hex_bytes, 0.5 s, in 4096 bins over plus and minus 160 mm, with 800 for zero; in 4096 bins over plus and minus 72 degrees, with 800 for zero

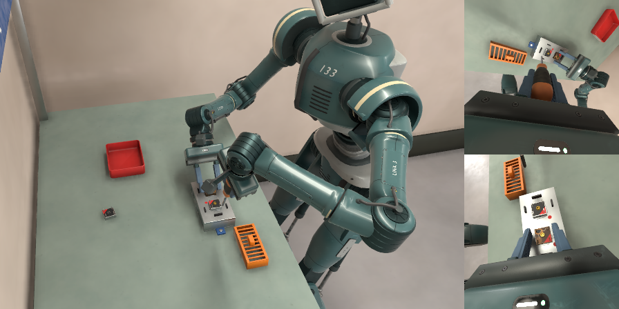R -22 942 1009, 21 71 -67, -96 1 -28, 40. L 31 771 831, -11 88 45, -44 -45 78, 29. Base. Camera 1000, 3 63 78, 100 -4 0

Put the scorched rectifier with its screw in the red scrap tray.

7F27FE819800800800A1C8606197097457FC7B5FFF800800800
